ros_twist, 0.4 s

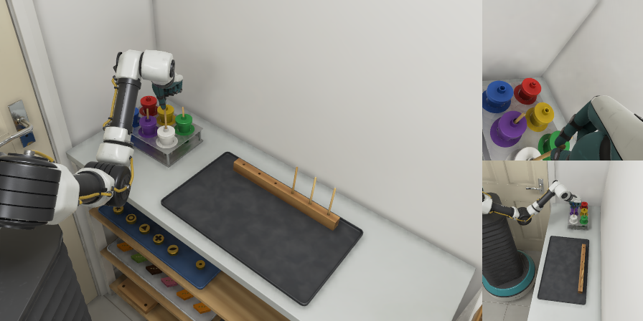R 626 -223 1051, 4 2 -100, 99 11 5, 0, tips 15 40 124, 16 56 125, 6 44 66, -10 42 59, -21 41 54. Base. Camera -409 -551 1815, 74 6 -67, 13 -99 5

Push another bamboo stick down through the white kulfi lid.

twist: {linear: {x: -0.003, y: -0.001, z: -0.128}, angular: {x: 0.00, y: 0.00, z: 0.00}}
gripper: {position: 0.000}
thumb: {thumb_x: 0.003, thumb_y: 0.000, thumb_z: -0.001}
index: {index_x: 0.000, index_y: 0.000, index_z: 0.000}
middle: {middle_x: 0.000, middle_y: 0.000, middle_z: 0.000}
ring: {ring_x: 0.000, ring_y: 0.000, ring_z: 0.000}
little: {little_x: 0.000, little_y: 0.000, little_z: 0.000}
cmd_vel: {linear: {x: 0.000, y: 0.000}, angular: {z: 0.000}}
